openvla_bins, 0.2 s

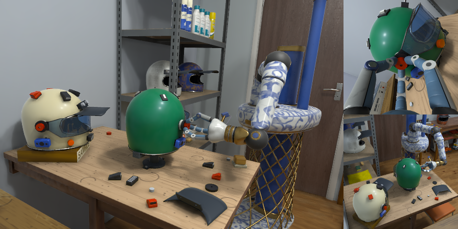R 66 44 920, -87 -15 48, -2 96 26, 19, tips 0 -16 146, 16 9 146, -15 11 147. Base. Camera 429, 5 -98 -21

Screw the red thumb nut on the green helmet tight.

128 128 128 128 128 128 11 127 110 138 152 133 143 110 148 145 128 128 128
